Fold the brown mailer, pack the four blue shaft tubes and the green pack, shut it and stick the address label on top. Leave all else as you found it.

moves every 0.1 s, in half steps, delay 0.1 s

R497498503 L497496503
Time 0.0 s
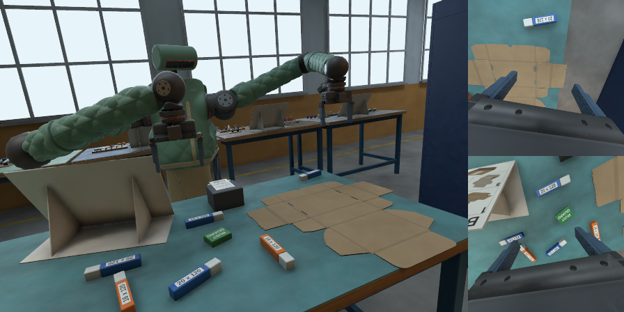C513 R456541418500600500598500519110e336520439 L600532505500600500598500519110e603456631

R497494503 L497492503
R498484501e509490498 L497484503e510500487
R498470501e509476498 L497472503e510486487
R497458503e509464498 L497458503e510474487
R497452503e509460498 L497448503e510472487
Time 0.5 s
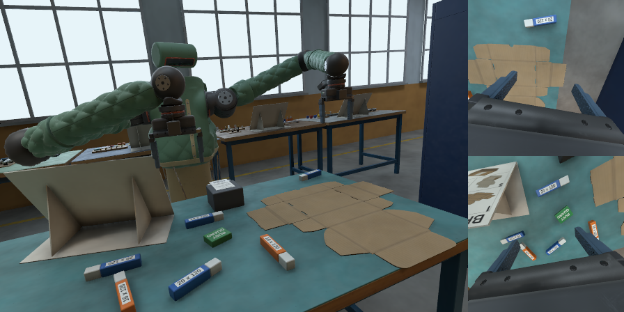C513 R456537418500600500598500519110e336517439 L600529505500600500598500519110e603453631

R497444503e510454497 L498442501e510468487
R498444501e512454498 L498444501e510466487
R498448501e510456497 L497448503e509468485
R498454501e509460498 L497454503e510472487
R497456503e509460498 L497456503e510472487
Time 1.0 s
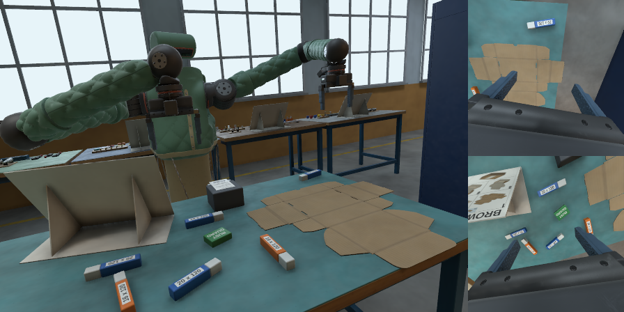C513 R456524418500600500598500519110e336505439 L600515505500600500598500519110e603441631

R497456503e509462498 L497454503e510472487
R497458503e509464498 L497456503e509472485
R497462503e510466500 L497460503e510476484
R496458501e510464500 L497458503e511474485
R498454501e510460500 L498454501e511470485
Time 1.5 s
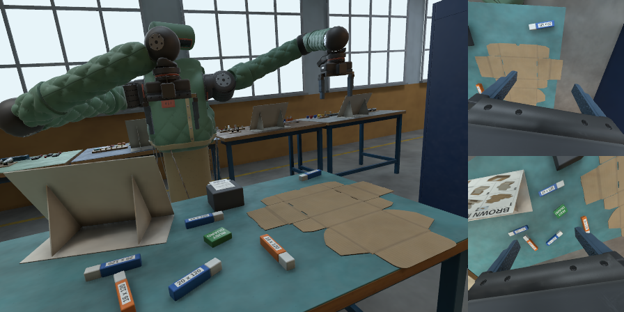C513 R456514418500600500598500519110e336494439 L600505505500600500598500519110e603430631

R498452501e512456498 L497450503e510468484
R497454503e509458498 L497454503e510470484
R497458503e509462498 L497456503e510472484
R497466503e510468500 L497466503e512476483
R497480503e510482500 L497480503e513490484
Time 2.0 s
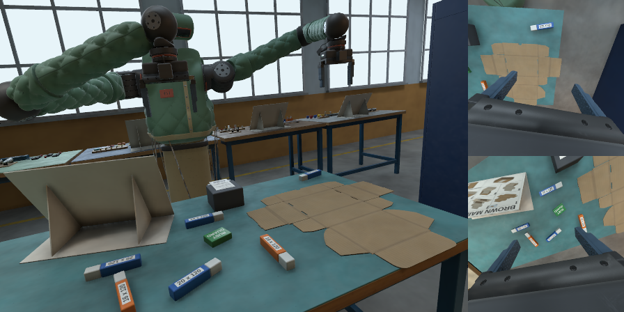C513 R456503418500600500598500519110e336483439 L600494505500600500598500519110e603418631

Re512492498
hold
hold
hold
hold
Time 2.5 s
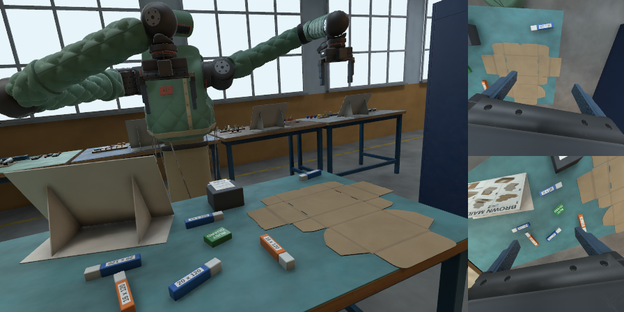C513 R456501418500600500598500519110e336480439 L600493505500600500598500519110e604416631

hold
hold
L500498500498498501500
L502502499
L502504496498498504500e519536485
L502506496498496504500e521546485
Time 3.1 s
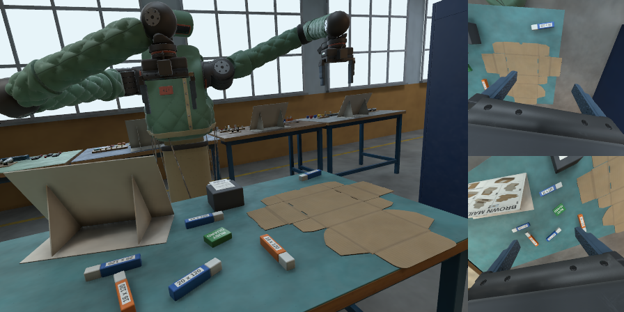C513 R456501418500600500598500519110e336480439 L601493505499600500598501520110e604416631

L502510493497494505500e521548485
L504512492497494505500e522550482
L504514486498494507500e525556480
L503518485496494508500e525562477
L502522480496494508500e527570476
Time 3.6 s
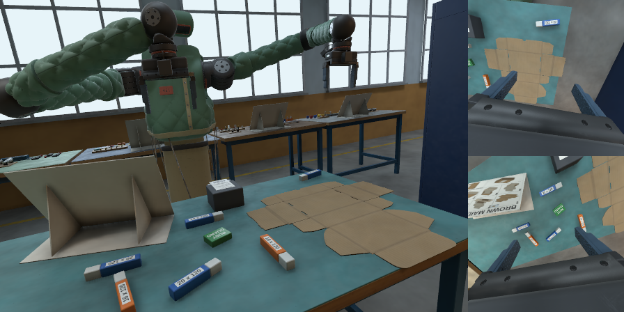C513 R456501418500600500598500519110e336480439 L602497501493600497597508524110e607424630

L502522477496492508500e527576473
L500524474496492511500e526578466
L497528468496492511500e526582463
L496528464496492511500e524582457
L490530459497494513500e523584450
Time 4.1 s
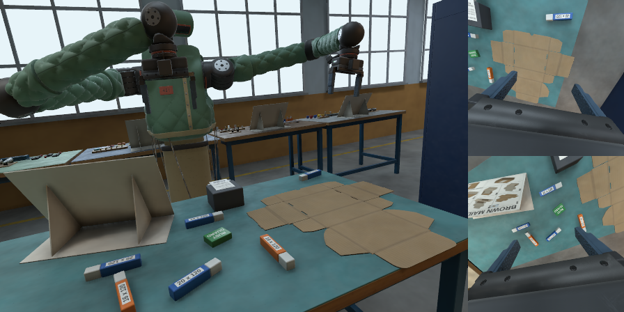C513 R456501418500600500598500519110e336480439 L603505494484598493593518531110e612439626

L486532455497494513500e522590445
L484530449497494513500e522592438
L480528444497494513500
L475528438499496511500
L468526433499496511500
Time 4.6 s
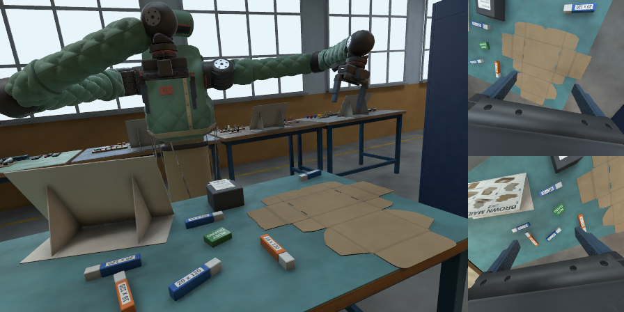C513 R456501418500600500598500519110e336480439 L600514480472596490589529535110e616458615

L460524426499498511500e509576410
L457520422499498511500e504568404
L453514417500498510500e500562399
L446514415502500509500e495558390
L442508416501500507500e491548391
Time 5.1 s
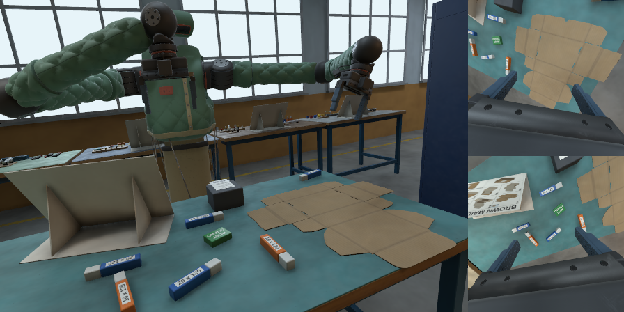C513 R456501418500600500598500519110e336480439 L589520460463592490585538537110e618474594

L435502411502502506500e486542382
L433498412503504503500e483530385
L432498416501506502500e479524386
L426498416502508499500e473520382
L423498418500508497500e468516379
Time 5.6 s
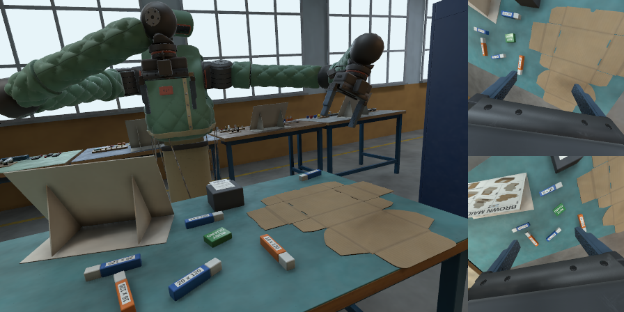C513 R456501418500600500598500519110e336480439 L573522436459591494584541535110e615481568

L423498421501510494500e466504386
L422498424501512492500e460500382
L422496430500514490500e458494389
L421494433500514490500e454492390
L424490436498514488500e451486393
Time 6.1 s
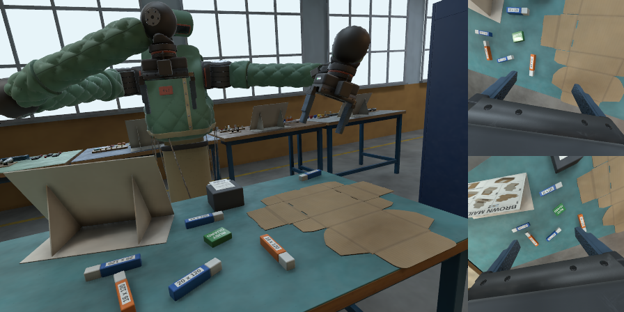C513 R456501418500600500598500519110e336480439 L553522416464593499590535526110e607481541

L425488440499514486500e449486400
L427486443499514486500e446482402
L431486448499512486500e445478408
L434482451497512487500e446476415
L438480455497512487500e445478421
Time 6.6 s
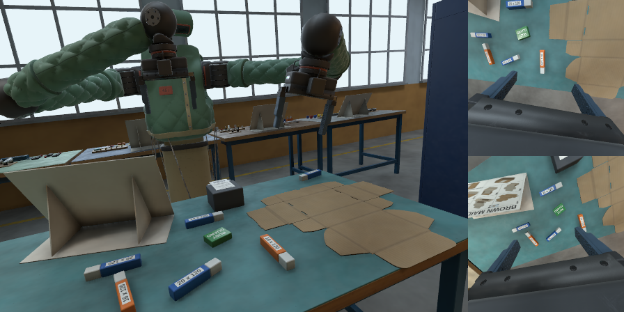C513 R456501418500600500598500519110e336480439 L534520400476597502596524514110e595475519

L441480460497510487500e444476422
L443480462499510486500e442476426
L449480467497510487500e444478432
Re507502499 L452478470497508487500e448474439
L458480475497506487500e453476448
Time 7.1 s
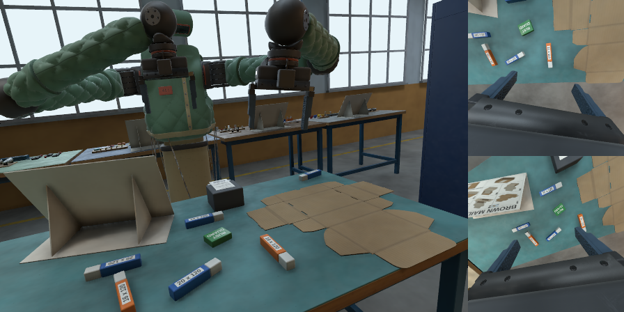C513 R456501418500600500598500519110e336480439 L519515388489599502599511504110e582465502

L458480477497508490500e452480451
L465480479498506491500e454486453
Re509500498 L472484484498504491500e460488460
L474486488498504491500e462486466
L480488491498504494500
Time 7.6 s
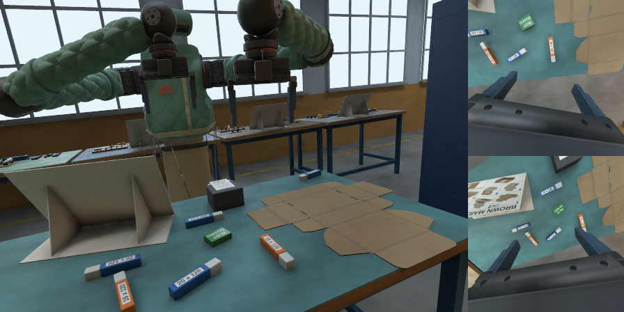C513 R456501418500600500598500519110e336479439 L511512383497600501600503499110e576460495

L485484491499502496500
L489490496499502496500
L492494499
hold
hold
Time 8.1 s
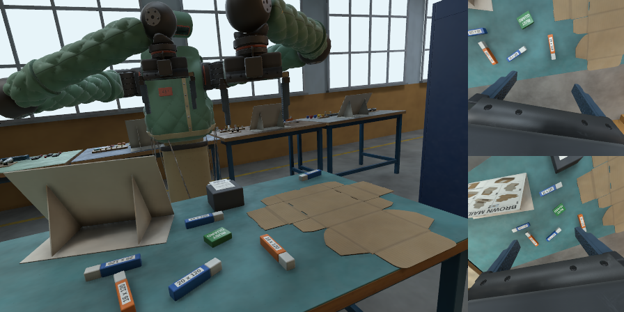C513 R456501418500600500598500519110e336480439 L509510381500600500600500497110e573457492

hold
hold
hold
L495496504
L494494505
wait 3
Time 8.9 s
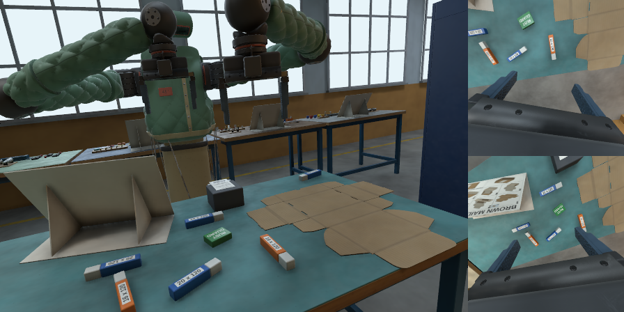C513 R456501418500600500598500519110e336480439 L508510382500600500600500497110e573457492

hold
R500498503502502499500
R502500506502504496500
R506502511505506493500e503508500
R510502512506508492500e500502500
R514502514510510490500e500502500
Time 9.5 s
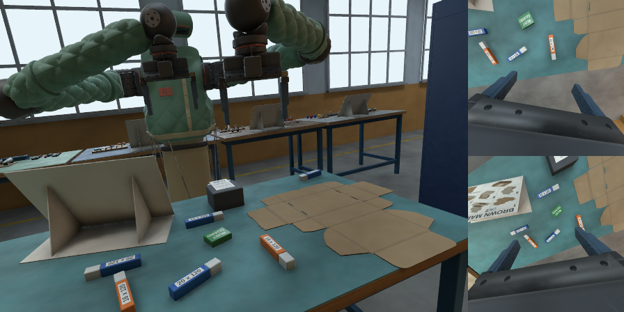C513 R457502419503600503599497515110e336480439 L508510382500600500600500497110e573457492

R517502517513514487500e503506500
R521502522517518486500e503508500
R526502525520520484500e503508500
R529500526522522482500e498508501
R531496529526526481500e498508501
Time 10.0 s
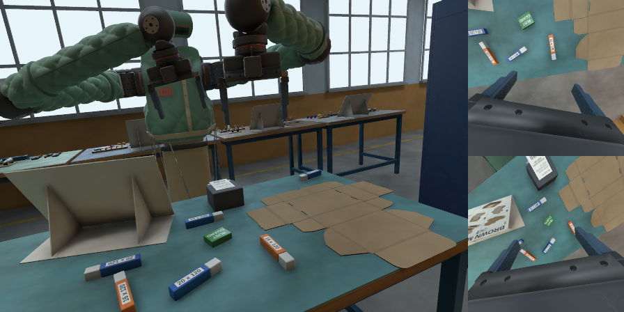C513 R463503424516597515599484499110e334480439 L508510382500600500600500497110e573457492

R534494532530530480500e497514503
R538490531535534479500e497514503
R540484530539538481500e498508501
R541478528544542482500e494508502
R543470524550546482500e493514504
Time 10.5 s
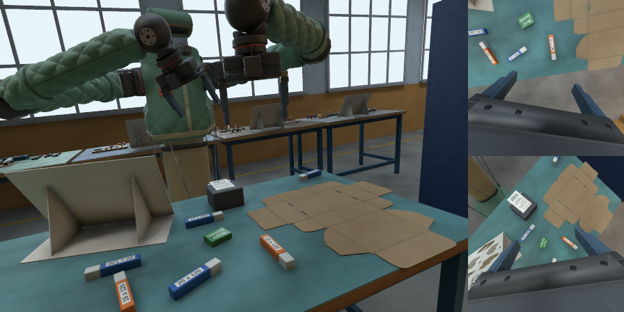C513 R474501431540585535589474463110e332480440 L508510382500600500600500497110e573457492

R541464518554546481500e493514504
R541458513559548483500e493514504
R542450504565552485500e493514504
R541446493572554487500e495518504
R536444478576554489500e491518505
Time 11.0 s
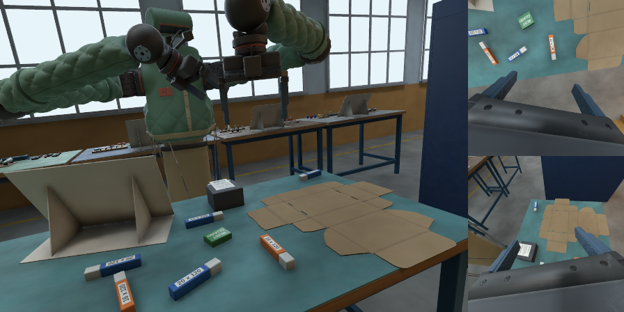C513 R486491434569554548559496419110e328480441 L508510382500600500600500497110e573457492

R531444465580554491500e491516505
R528444449588556490500e491518505
R519448432593554491500e495518504
R511454419595554492500e495518504
R506454412596552491500e493508504
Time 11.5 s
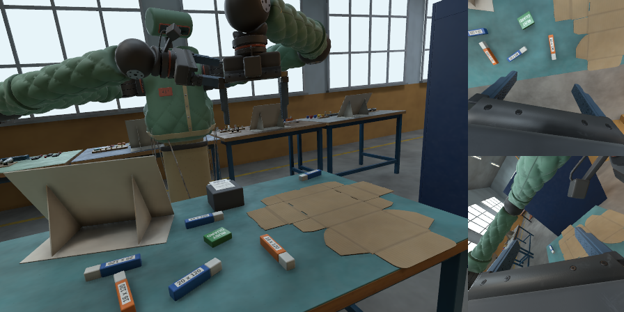C513 R493478420593515534519560422110e323481442 L508510382500600500600500497110e573457492

R508450418592550489500e502494499
R510444427585546490500e506474495
R507448430582546492500
R499464429580544494500
R490480428579546495500
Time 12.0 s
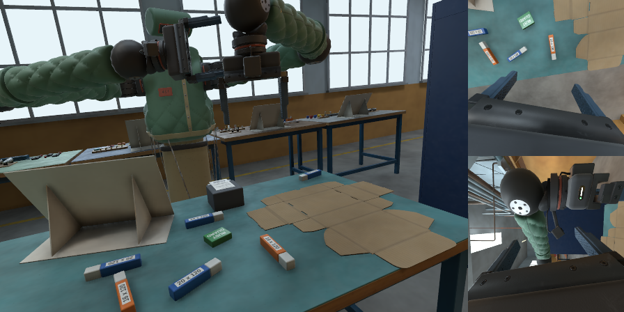C513 R495466398599495490504600492110e320472442 L508510382500600500600500497110e573457492

R480496426581548495500
R471510430580550497500
R462520438572552500500
R459518453555550504500e509474498
R459512469536546506500e510496497
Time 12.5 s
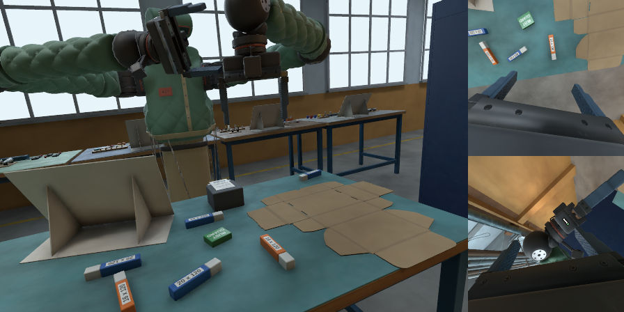C513 R489468381588511453515586548110e319459443 L508510382500600500600500497110e573457492

R458516477530544509500e516498494
R455508486527542511500e515480496
R449518495527540514500e515488496
R447516502525540515500
R444518507523538515500
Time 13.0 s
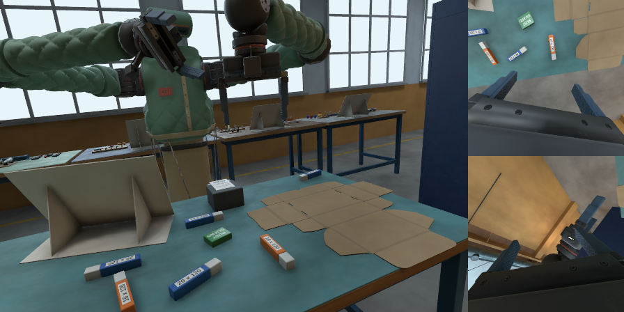C513 R476474376560536429531572562110e319455443 L508510382500600500600500497110e573457492

R439520511525538515500e515494496
R420534503536544509500e504498499
R399556487548552499500e490504503
R386568477556556490500e479512506
R383572480558558486500e475520507
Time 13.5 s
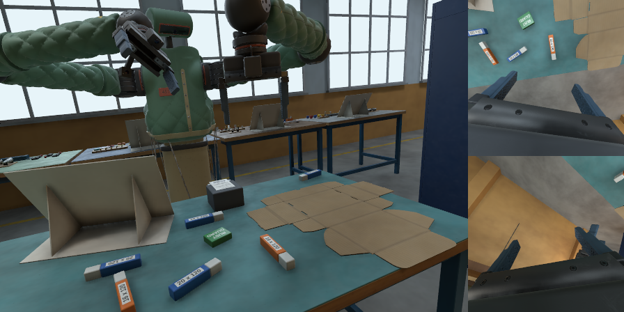C513 R457484375531562427552553567110e317453444 L508510382500600500600500497110e572457492

R390566492553556485500e474518509
R398558501550552488500e478516508
R407550509546550490500e482512507
R416540514543548493500e488512505
R423536519540546495500e488514505
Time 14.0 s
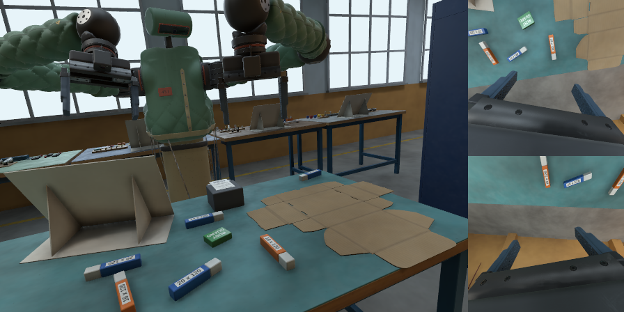C513 R430500374510588453586516549110e308455448 L508510382500600500600500497110e573457492

R431530520537540495500e488514505
R438524522533536496500
R444518523530534499500
R452516524528530500500
R458510521526526500500e502508499
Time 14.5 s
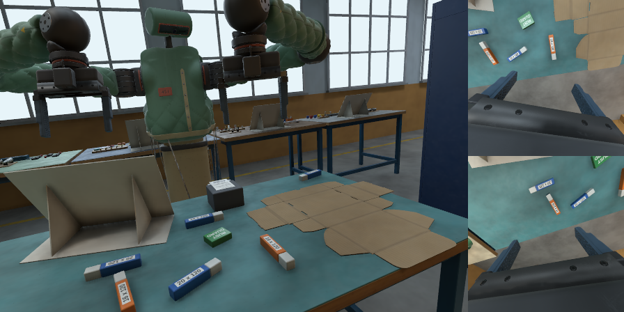C513 R413508379502598480598502519110e301457451 L508510382500600500600500497110e573457492

R464508519523524499500e500504500
R471502518517520499500
R477504516514516501500
R482500512511512501500
R488500510508508501500
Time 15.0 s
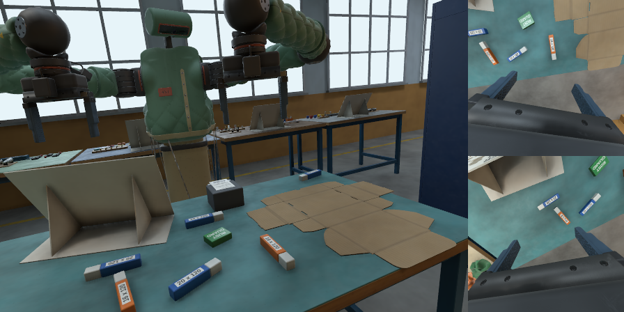C513 R405510383500600497600500501110e297458453 L508510382500600500600500497110e573457492

R492498506504506499500
hold
R500496503
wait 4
R501494504
R502494506
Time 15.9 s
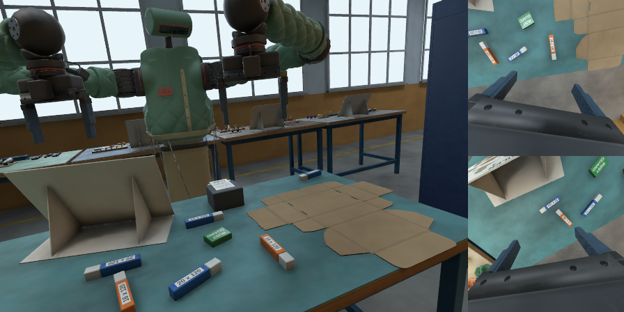C513 R403510384500600500600500497110e296459453 L508510382500600500600500497110e573457492

hold
hold
R500496503
B499503503
B497512512
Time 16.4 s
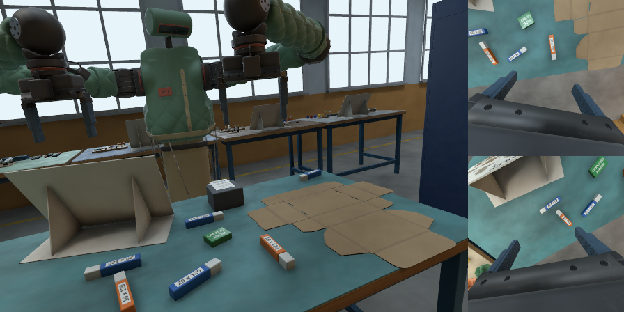C513 R404510384500600500600500497110e296459453 L508510382500600500600500497110e573457492

B495523523
B492534534
B490543543
B488550550
B486556556
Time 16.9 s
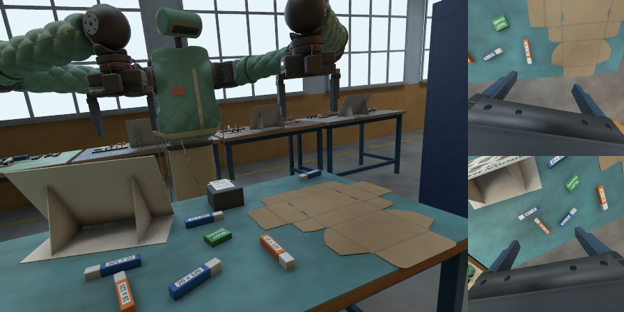C513 R444510391500600500600500509110e324458447 L548510400500600500600500509110e596457515

B485557558
B485556558
B486553555
B488546548
R497498500500500500500 B491537539
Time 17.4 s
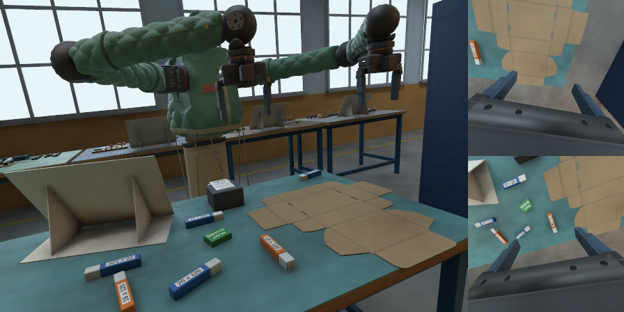C513 R510510414500600500596500528110e381459446 L610510444500600500596500528110e634457564

B494528529
B497515516
hold
hold
hold
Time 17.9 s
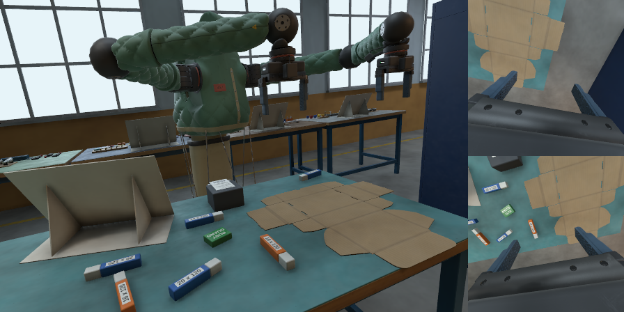C513 R532510424500600500594500535110e406459448 L630510461500600500594500535110e647457587

hold
hold
hold
hold
hold
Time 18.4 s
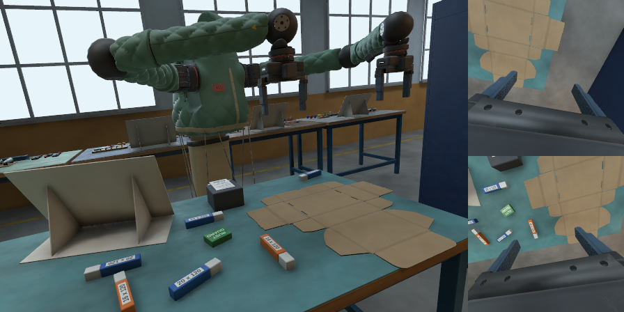C513 R532510425500600500594500535110e407458448 L630510461500600500594500535110e648457588

hold
R496540498500500500482 L496538498500500500482
R499580498500500500463 L497580497500500500463
R500602497e519550498 L499604498e490556475
R502602496500500500471e519550498 L500602497500500500460e486550473
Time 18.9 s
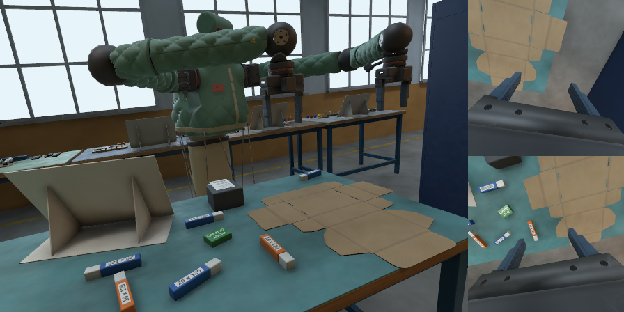C513 R531521424500600500594500535074e406463448 L629521460500600500594500535084e648462587

R500600497e520548499 L500600497e486552473
R499600498500500500481e523552499 L496600498499500498482e484558474
R497600497e524554501 L495600497e482562471
R499598496499500498482e527552501 L496598495498500501481e480558472
R497602497e527554501 L497602497e476560468
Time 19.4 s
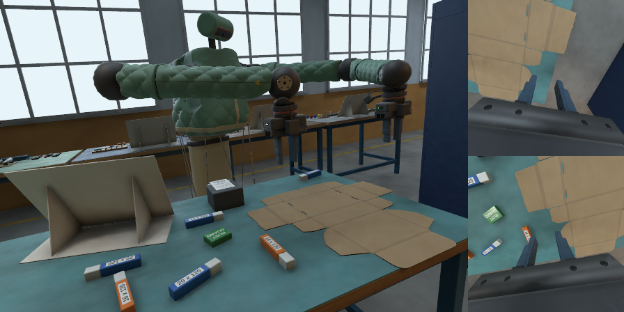C513 R532548422500600501594500535026e408474448 L629548459500600500594500535026e646473584

R499600498500500500482e530554502 L500598497499500498482e475558469
R500598497e532554505 L497596497499500498500e475556469
R500592497e532552505 L497592497
R499556498 L499556498
R498518501
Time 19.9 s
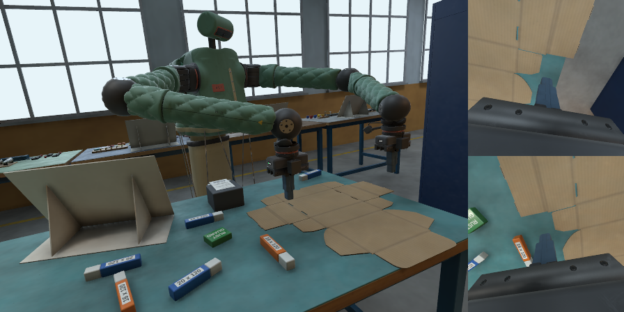C513 R531574421500600501594500535000e411486449 L628574457500600501594500535000e642486581

hold
hold
hold
hold
R503498500 L501500502
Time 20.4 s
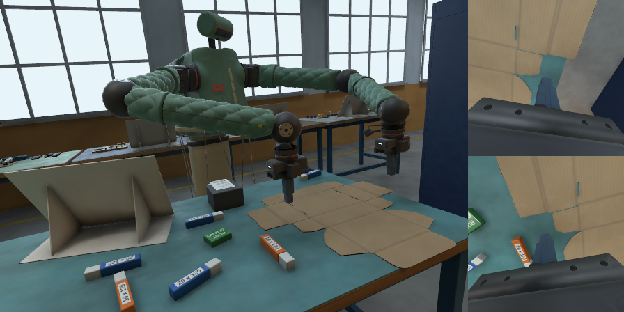C513 R531575421500600500594500535000e411487449 L628575457500600500594500535000e642487580

R504498502 L505500503
hold
L502496506
hold
L500496503
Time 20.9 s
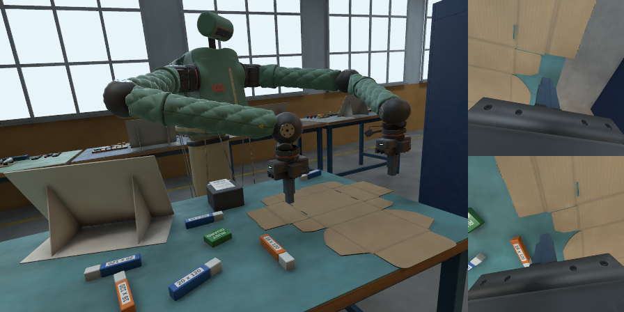C513 R532575420500600501594500535000e412487449 L629575457500600500594500535000e642487581

R501500502 L498500501
R504524502500498500500 L497524500
R508556501 L497556500500498500500
R510576500500498500500 L494578499
R509578498e545544507 L494578499e469548469
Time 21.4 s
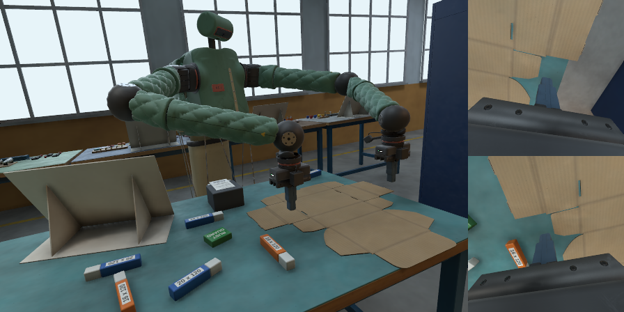C513 R533583420500600501593500536000e414490449 L629583457500600500593500536000e641491580

R507564499e539536507 L496566501500498500500
R504546502497498500500e533530506 L498546501
R500530503 L498532504
R498522504 L498522504
R500510503 L500510503
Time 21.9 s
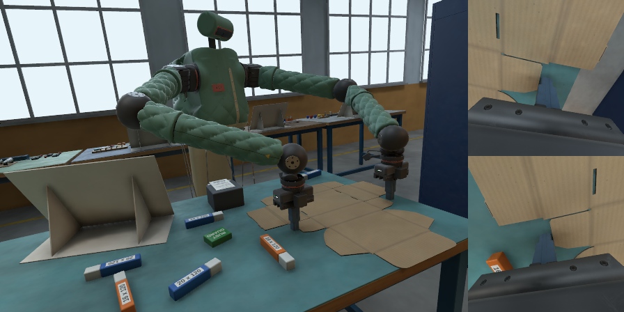C513 R534598420500600500593500537000e418497450 L628598457500600501593500537000e637499577

hold
hold
R505502506 L494502499
R511502507 L490502498
R513502510 L487502497
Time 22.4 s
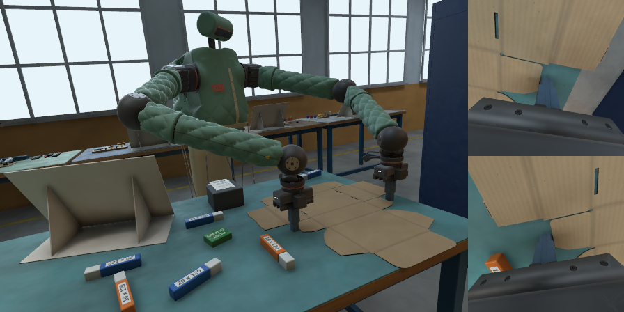C513 R534598420500600500593500537000e419498451 L627598456500600500593500537000e636499576

R512500508 L487502497
R508498506500500500500 L490498498500502500500
R507494505500500503500 L492494499500502497500
R507490505498500504500 L492490499501500494500
R507486505497500505500 L493486501502500493500
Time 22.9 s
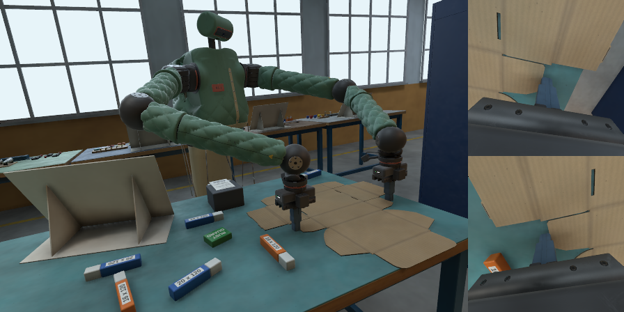C513 R535598420497600499593503537000e421498451 L627598456503600501593497536000e636499575

R506480508495500509500 L492480499502500490500
R506476508495500512500 L490474500505500488500
R508472506494500515500 L490474500506500485500
R509472505493500516500 L489474499506500485500
R511474507494500518500e560486500 L487474497506500482500
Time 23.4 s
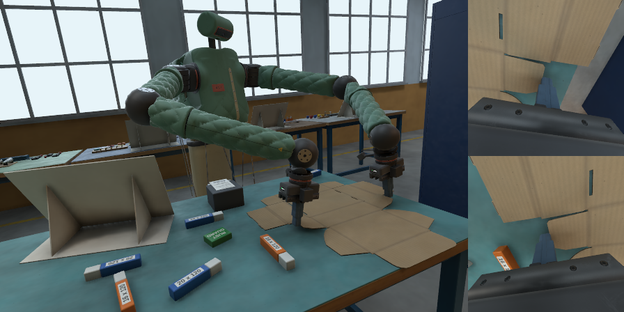C513 R536593421483598493592518536000e428494450 L626593456517598507591482536000e635494571

R512472508494500518500 L486472496508500481500
R514472507492500519500 L486474496506502482500e469490453
R511476507494500515500 L487476497505502488500e473490460
R496484501500500500500 L501484502500500500500
R481496495504500483500 L516496510494500515500
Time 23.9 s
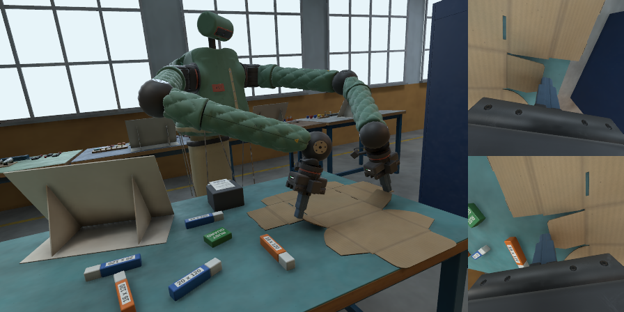C513 R538588421469594489588533535000e437489449 L625588455531594512588467534000e632489566

R470514491510500471500 L527514514489500527500
R471530493513500466500 L525530515487500534500
R483540496513500466500 L515542509487500534500
R501540502512500470500 L501538502487500529500
R515526506508500481500e504530507 L485526494492500519500
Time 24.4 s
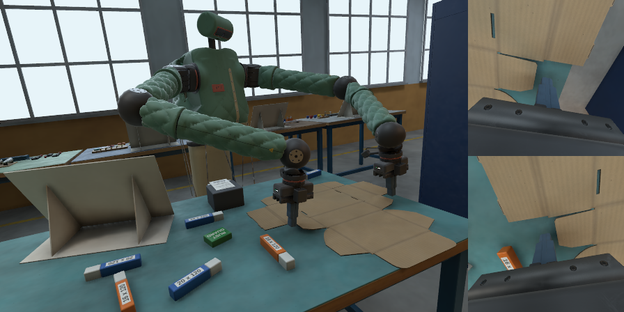C513 R533595419494600498593506537000e421495450 L630595457506600502593493536000e637496575

R524506511 L475508492496500508500
R524486511 L476488493
R516478510 L483478498e486500480
R517464512502500493500 L479464497497500505500e490496482
R523462515505500488500 L474460493495500512500e492500484
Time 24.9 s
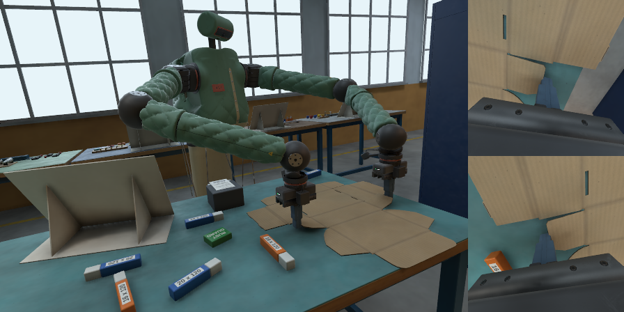C513 R537595420500600500593500537000e420497450 L626595456500600500593500537000e637498576

R530464517507500484500 L467464491493500516500
R535470518506500482500 L463470489492500519500
R541476518508500481500 L457480486494500521500
R545486520508500481500 L453488484492500519500
R546490519508500481500 L455490483492500519500
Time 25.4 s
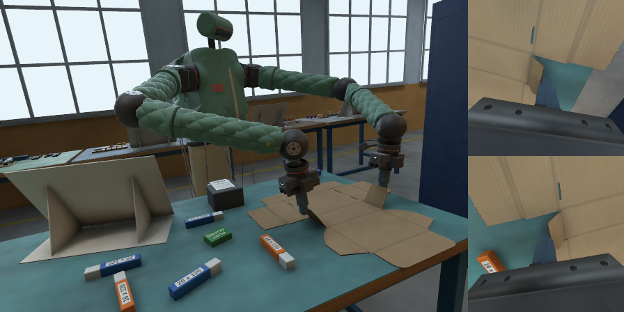C513 R544587424514599506592485536000e418496450 L618587453486599495592515536000e638498578

R547490523508500481500e525522505 L450490484492500519500
R552498525508500481500 L445500483492500519500
R552510525506500482500 L445508483491500518500
R550526523506500482500 L448524483491500518500
R545536520506500482500 L453534484493500516500e466546474
